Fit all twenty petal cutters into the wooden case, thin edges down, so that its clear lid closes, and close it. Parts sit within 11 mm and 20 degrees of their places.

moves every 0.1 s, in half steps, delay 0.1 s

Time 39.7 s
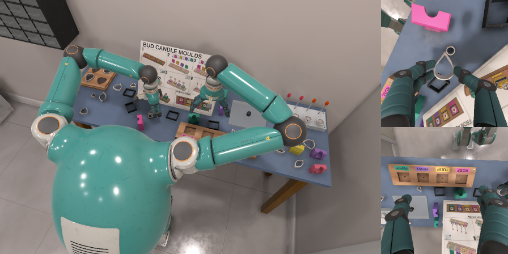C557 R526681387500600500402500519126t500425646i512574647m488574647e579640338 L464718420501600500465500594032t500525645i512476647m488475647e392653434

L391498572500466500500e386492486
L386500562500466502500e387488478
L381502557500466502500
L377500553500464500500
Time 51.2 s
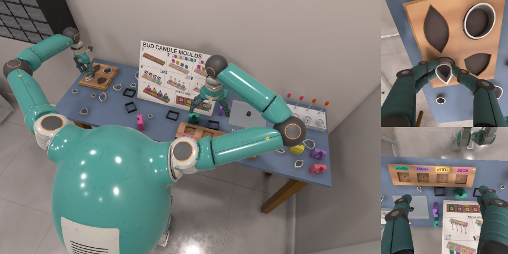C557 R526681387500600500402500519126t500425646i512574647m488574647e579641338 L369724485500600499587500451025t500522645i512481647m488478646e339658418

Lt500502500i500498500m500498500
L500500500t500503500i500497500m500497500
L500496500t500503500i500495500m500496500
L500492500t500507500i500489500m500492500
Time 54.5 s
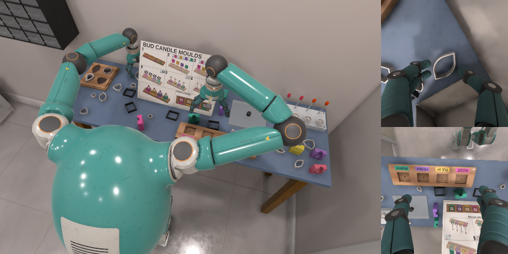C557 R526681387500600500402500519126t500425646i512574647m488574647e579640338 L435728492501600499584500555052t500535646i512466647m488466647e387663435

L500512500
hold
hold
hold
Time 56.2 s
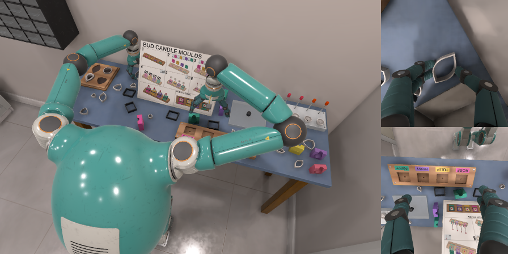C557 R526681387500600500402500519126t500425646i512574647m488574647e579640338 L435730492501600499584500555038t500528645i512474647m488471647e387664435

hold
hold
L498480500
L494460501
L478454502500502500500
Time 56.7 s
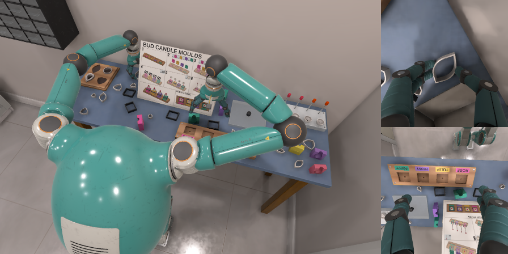C557 R526681387500600500402500519126t500425646i512574647m488574647e579640338 L435729492500600499584500555038t500528645i512474646m488471646e387663435

L460462506500504500500
L429472512500510500500
L403486516500518500500
L379496519500522500500
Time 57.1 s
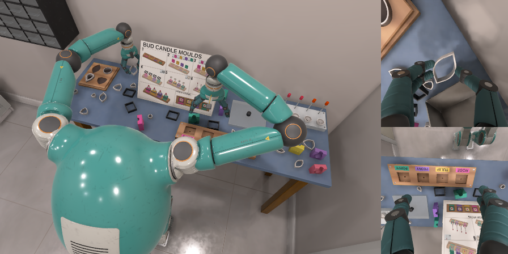C557 R526681387500600500402500519126t500425646i512574647m488574647e579640338 L427720493500600500586500551038t500528645i512474646m488472646e380659434

L371498520500524500500
L370498522500526500500
L376500521500524500500
L387502518500522500500
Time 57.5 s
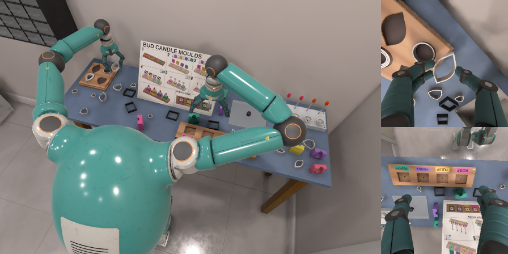C557 R526681387500600500402500519126t500425646i512574647m488574647e579640338 L400720497501600499594500535038t500528645i512474646m488472646e365659431

L399504515500518502500
L417506513500514502500t500494498i500505499m500505499
L437508511500508500500
L463516508
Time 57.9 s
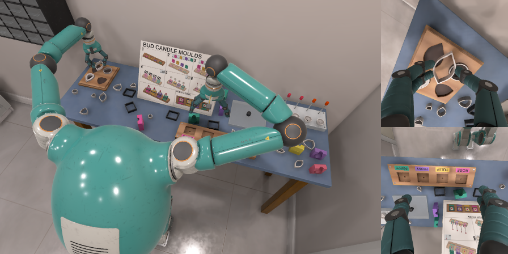C557 R526681387500600500402500519126t500425646i512574647m488574647e579640338 L378720501500600499597500522037t500528645i512474646m488472646e358660429

L486520503
L498516500
L500508500
hold
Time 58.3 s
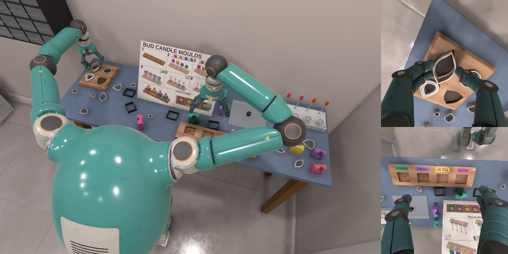C557 R526681387500600500402500519126t500425646i512574647m488574647e579640338 L373724501501600499598500521038t500528645i512474646m488472646e357662429

L500502500
hold
hold
hold
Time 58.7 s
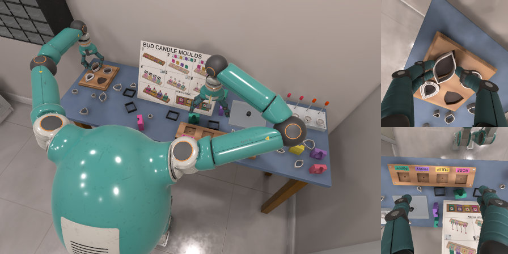C557 R526681387500600500402500519126t500425646i512574647m488574647e579640338 L373724501500600499598500521038t500528645i512474646m488472646e357662429

L500502502500512500500
L498504504500522500500
L500504502500520500500
L500504502500512500500
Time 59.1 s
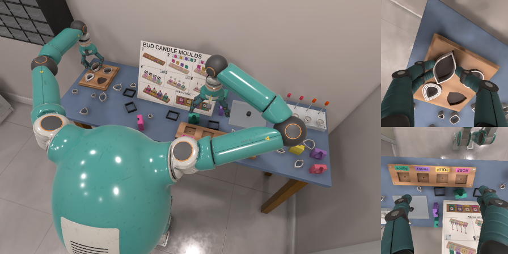C557 R526681387500600500402500519126t500425646i512574647m488574647e579640338 L373725502500600499599500512038t500528645i512474646m488472646e358663429

L500504502500506500500
hold
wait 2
Lt500497500i500502500m500503500
L500502500t500499500i500501500m500501500
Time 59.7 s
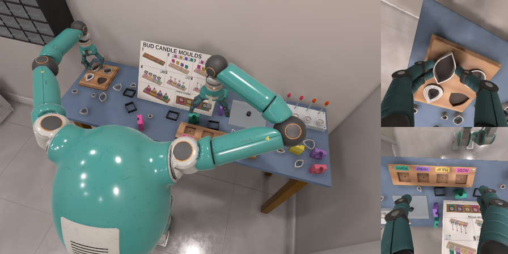C557 R526681387500600500402500519126t500425646i512574647m488574647e579640338 L373726502500600499600500508038t500528645i512474646m488472646e358663429

Lt500502500i500499500m500498500
L500500500t500503500i500497500m500497500
L500496500t500504500i500495500m500496500
L500492498t500507500i500489500m500492500
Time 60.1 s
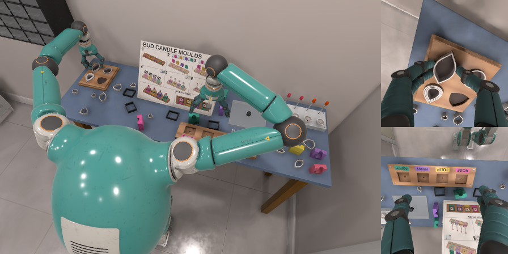C557 R526681387500600500402500519126t500425646i512574647m488574647e579640338 L373726502500600499600500508042t500531646i512473647m488470646e358663429

L501478494i500491500m500494500
L505466487i500494500
L512470465500496500500t500502500
L522486437500490500500e436472467
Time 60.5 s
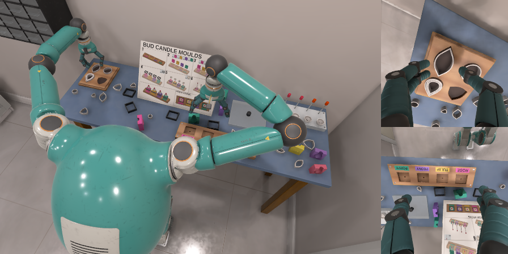C557 R526681387500600500402500519126t500425646i512574647m488574647e579640338 L374720500500600499600500508056t500537646i512464647m488464646e356661428

L531496412500482500500
L537498398500476500500
L540500385498470500500
L544500381498468498500
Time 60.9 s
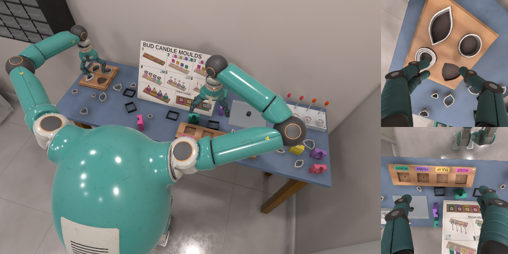C557 R526681387500600500402500519126t500425646i512574647m488574647e579640338 L380719481500600500597500522057t500537646i512464647m488464646e342655419

L542502385498468498500
L537502398498472500500
L531504414498480500500
L527506431498488498500e486490483
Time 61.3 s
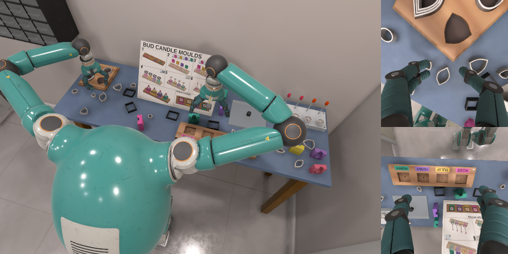C557 R526681387500600500402500519126t500425646i512574647m488574647e579640338 L389719457500600500590500543057t500537646i512464647m488464646e332652411

L517514456498494498500e493492491
L510520479
L503518494
L500510498500500500500
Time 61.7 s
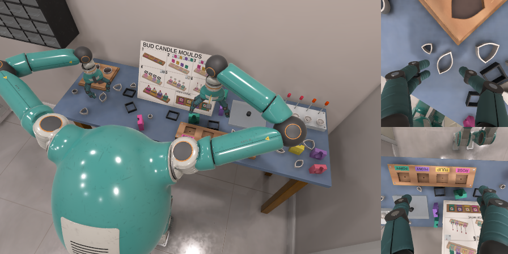C557 R526681387500600500402500519126t500425646i512574647m488574647e579640338 L392722449501600499589500546057t500537646i512464647m488464646e330651408

L500506500
L500502500
hold
hold
L502510502t500495500i500505500m500505500
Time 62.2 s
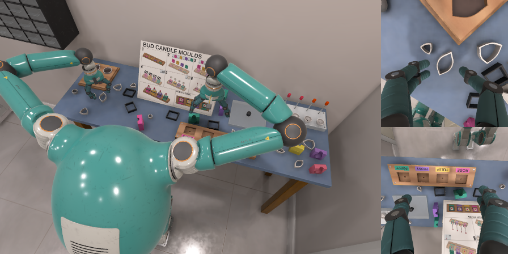C557 R526681387500600500402500519126t500425646i512574647m488574647e579640338 L392724449501600499589500547057t500537646i512464647m488464646e330652409

L502522502
L502528502t500495500i500505500
L502524502t500495500i500505500m500505500
L502518500t500495500i500505500m500505500
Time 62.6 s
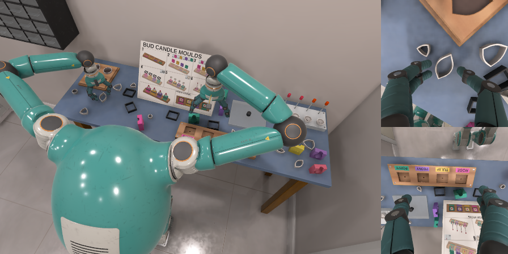C557 R526681387500600500402500519126t500425646i512574647m488574647e579640338 L393728449500600499589500547047t500533646i512468647m488468646e331653410

L500510500t500495500i500505500m500505500
Lt500495500i500505500m500505500
L500502500t500495500i500505500m500505500
Lt500495500i500505500m500505500
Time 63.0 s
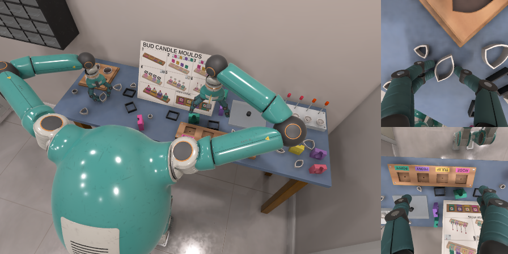C557 R526681387500600500402500519126t500425646i512574647m488574647e579640338 L393730449500600499589500546036t500527646i512474647m488474646e331654410

Lt500499500i500505500m500499500
Li500505500m500499500
Lt500497499i500501499m500502499
Lt500492498i500503499m500505499
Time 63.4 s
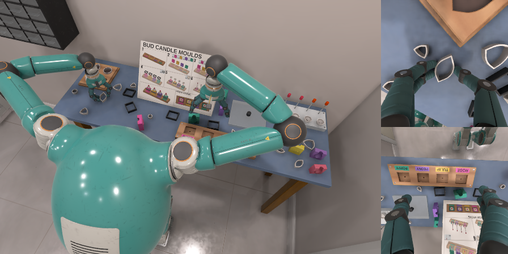C557 R526681387500600500402500519126t500425646i512574647m488574647e579640338 L393730449501600499589500546033t500526646i512478647m488474647e331654410

Lt500491498i500503499m500506499
L500498500t500493498i500504499m500505499
L498482502i500505499m500506499
L496464504
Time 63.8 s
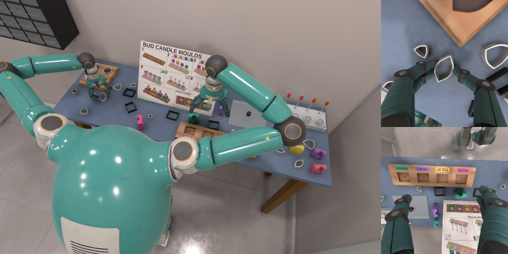C557 R526681387500600500402500519126t500425646i512574647m488574647e579640338 L393729449500600499589500546031t500524646i512477647m488474647e331654410

L494452515500502500500
L489452531500504500500t500493498
L480466556500510500500
L472480579500516500500i500506498
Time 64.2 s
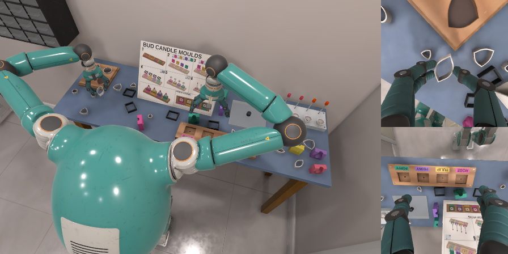C557 R526681387500600500402500519126t500425646i512574647m488574647e579640338 L391720454501600499590500544031t500524645i512477647m488475647e331652409

L462492599500524500500
L458496613500528500500t500492498m500507498e538510536
L458498613500528500500e549510543
L459498611502528502500t500491497i500506498m500508498
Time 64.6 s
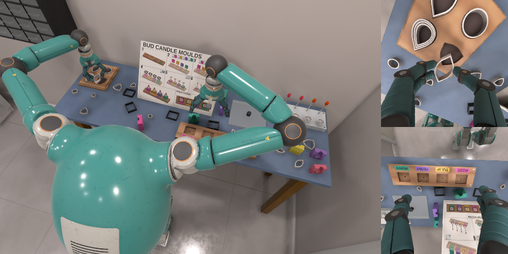C557 R526681387500600500402500519126t500425646i512574647m488574647e579640338 L382718476501600498596499528031t500524645i512477646m488475646e337654415

L464502596502524502500
L467504586502520502500
L473506569502512500500
L481510552502508500500
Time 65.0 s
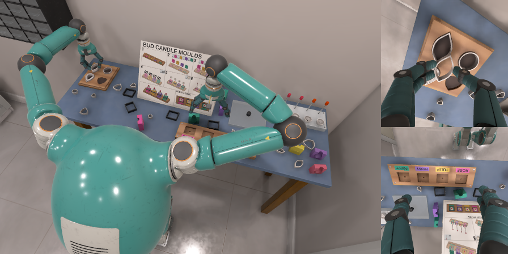C557 R526681387500600500402500519126t500425646i512574647m488574647e579640338 L375719496501600498599500512030t500524645i512477646m488475646e350657425

L489516531
L496520515
L498516504
L498508502
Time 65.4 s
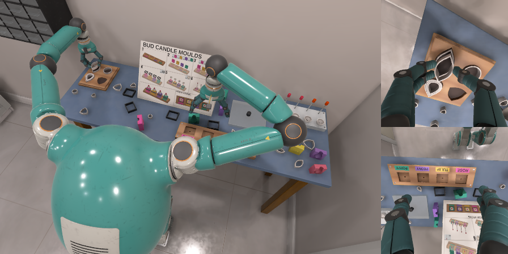C557 R526681387500600500402500519126t500425646i512574647m488574647e579640338 L373722502501600499600499510030t500524645i512477646m488475646e358661429

hold
L500502500
hold
hold
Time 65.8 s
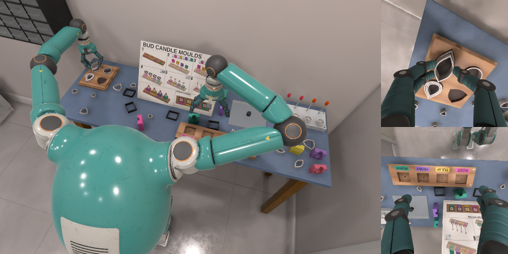C557 R526681387500600500402500519126t500425646i512574647m488574647e579640338 L373723502501600499600499510030t500524645i512477646m488475646e358661429

hold
L500502500
L500506502
L502508502
L502506500
L500504500
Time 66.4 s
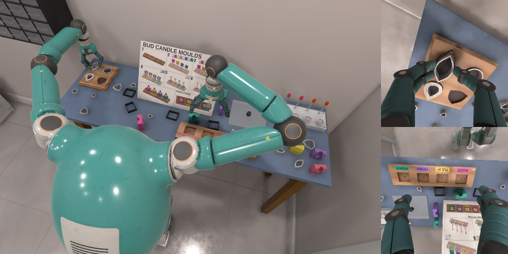C557 R526681387500600500402500519126t500425646i512574647m488574647e579640338 L373724502501600499600500510030t500524645i512477646m488475646e358662429

L500504500
hold
hold
hold
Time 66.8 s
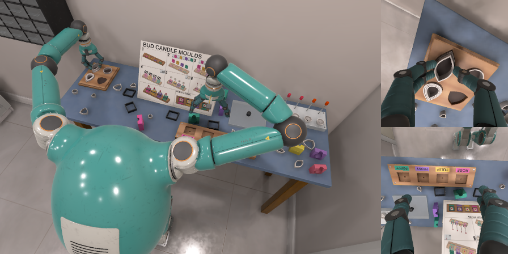C557 R526681387500600500402500519126t500425646i512574647m488574647e579640338 L373725502501600499600500510030t500524645i512477646m488475646e358662429

Lt500496499i500503499m500504499
Lt500501500i500501500m500501500
Lt500501500i500498500m500498500
Lt500502500i500497500m500497500
L500496500t500503500i500496500m500496500
L500490500t500506500i500494500m500495500
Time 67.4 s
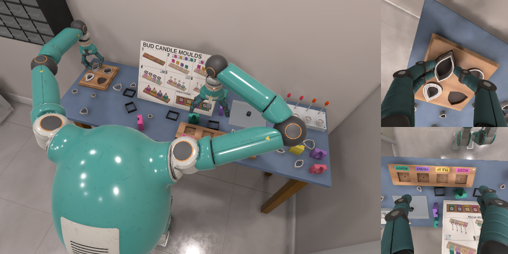C557 R526681387500600500402500519126t500425646i512574647m488574647e579640338 L373725502501600499600499510034t500526646i512476646m488473647e358662429

L500474500m500497500
L500456498
L506432485
L517414470i500499500
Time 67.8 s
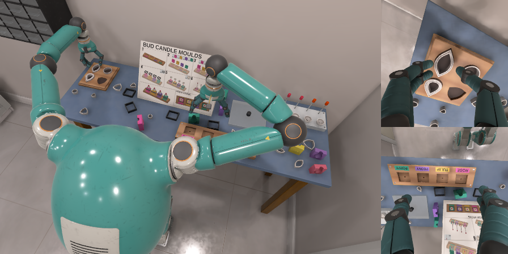C557 R526681387500600500402500519126t500425646i512574647m488574647e579640338 L373719502501600499600500510044t500531646i512470646m488469647e358660429

L529414447
L539430428
L549452408
L559470395498500500500e449470459
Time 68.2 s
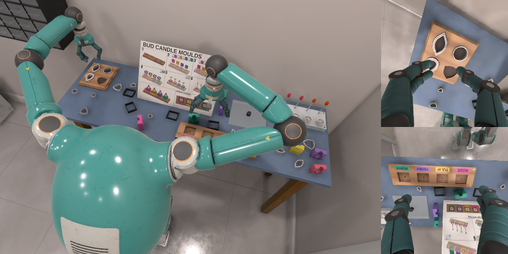C557 R526681387500600500402500519126t500425646i512574647m488574647e579640338 L379702491500600500600500510045t500532646i512470646m488469647e349651423

L564486387
L564496387498500500500
L564500387
L563502389
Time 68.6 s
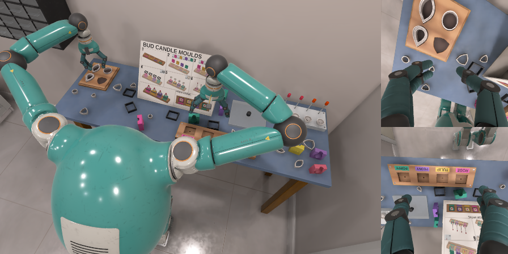C557 R526681387500600500402500519126t500425646i512574647m488574647e579640338 L392698468500600500600500510045t500532646i512469646m488469647e340646415

L559502395
L554502406
L546504421
L537506436e508490503
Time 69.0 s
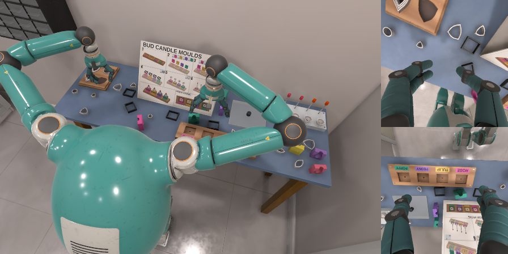C557 R526681387500600500402500519126t500425646i512574647m488574647e579640338 L404698446500600500600500510045t500532646i512469646m488469647e337644413

L527514453
L517518472
L509514487
hold
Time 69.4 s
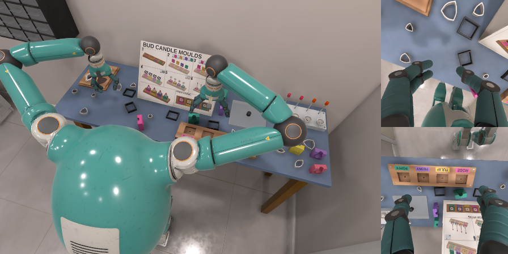C557 R526681387500600500402500519126t500425646i512574647m488574647e579640338 L410700435500600499600500510045t500532646i512469646m488469647e339644414

hold
hold
B500499498
B501496493
B503491485
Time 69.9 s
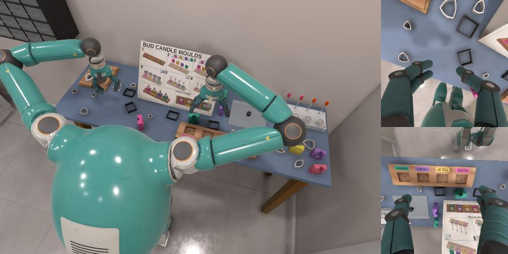C557 R526681387500600500402500519126t500425646i512574647m488574647e579640338 L411701435500600499600500509045t500532646i512469646m488469647e339644414

B504486477
B505482469
B507478462
B508474455
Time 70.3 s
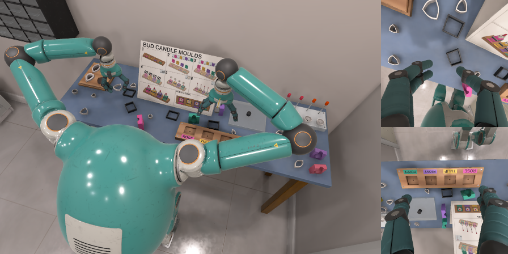C557 R536681382500600500403500526126t500425646i512574647m488574647e586640330 L424701437500600499600500503045t500532646i512469646m488469647e351644421

B508471449
B509468444
B509465440
B510463438
